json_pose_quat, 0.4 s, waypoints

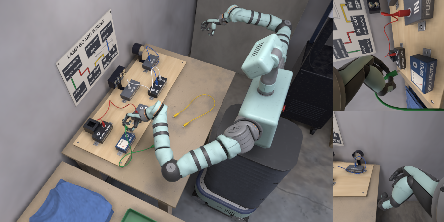R 470 -401 1083, 23 52 -82, 91 -41 0, 24, tips 13 14 90, 14 64 91, 5 37 62. L 576 339 1005, 22 74 -63, -97 24 -5, 2, tips 15 -27 90, 15 -46 92, 6 -37 52. Base. Camera 93 855 2120, 26 -51 -82, -89 -45 0
{"right": {"position": [0.470, -0.401, 1.083], "rotation": [0.162, -0.801, -0.519, -0.250], "gripper": 0.024, "thumb": [0.013, 0.014, 0.090], "index": [0.014, 0.064, 0.091], "middle": [0.005, 0.037, 0.062]}, "left": {"position": [0.576, 0.339, 1.005], "rotation": [0.352, -0.566, 0.704, 0.246], "gripper": 0.002, "thumb": [0.015, -0.027, 0.090], "index": [0.015, -0.046, 0.092], "middle": [0.006, -0.037, 0.052]}, "base": [0.000, 0.000, 0.000]}

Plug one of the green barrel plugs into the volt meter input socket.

{"right": {"position": [0.470, -0.400, 1.084], "gripper": 0.023, "index": [0.014, 0.065, 0.091]}, "left": {"position": [0.588, 0.338, 0.969], "rotation": [0.369, -0.536, 0.710, 0.271], "gripper": 0.000, "thumb": [0.018, -0.048, 0.078], "index": [0.021, -0.026, 0.075]}}
